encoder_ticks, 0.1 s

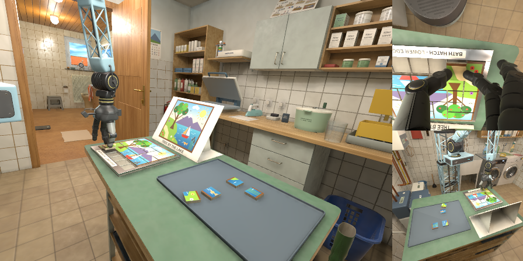R joints -13 40 -1 130 2 10 -65, 524 105 59, 0 0 -100, 25 97 0, 24, tips 0 -25 176, 30 94 176, 0 22 178, -30 95 177. Torso joints 622. Base. Camera 30 -651 363, 84 48 -26, 51 -86 8
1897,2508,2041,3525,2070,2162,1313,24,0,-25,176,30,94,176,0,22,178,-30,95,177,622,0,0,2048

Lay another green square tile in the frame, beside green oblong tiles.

1898,2515,2042,3523,2070,2157,1314,8,0,-17,174,30,94,176,0,11,174,-30,95,177,621,0,0,2048
